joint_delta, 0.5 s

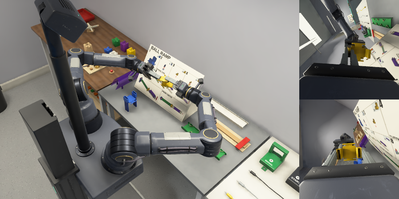R joints 36 80 62 82 7 52 137, 526 29 1037, -10 99 -4, 49 1 -87, 73. L joints 60 80 72 98 2 47 -41, 491 79 1053, 10 -99 5, 49 1 -87, 6. Torso joints 574. Base. Camera -272 -768 2015, 45 55 -70, 77 -64 -1

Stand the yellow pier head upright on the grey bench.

R499500500499499502499490 L502500500501500500500512 B500500500
